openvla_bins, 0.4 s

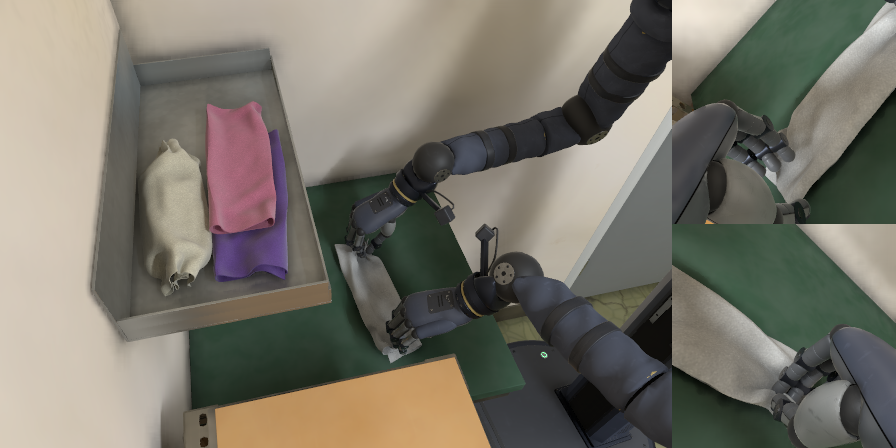R 66 51 1005, -5 66 75, -95 19 -23, 0, tips 16 48 120, 18 61 125, 3 58 125, -12 54 122, -28 56 109. L 137 184 871, -7 64 76, 100 6 5, 34, tips 15 -23 125, 21 -71 125, 4 -71 126, -12 -72 122, -28 -73 109. Camera 818, -1 -64 -76

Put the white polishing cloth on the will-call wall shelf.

128 128 128 128 128 128 0 128 128 128 128 128 128 128 128 128 128 128 128 128 128 128 127 129 132 128 129 129 90 128 128 128 128 128 128 128 128 128 128 128 128 128 128 128
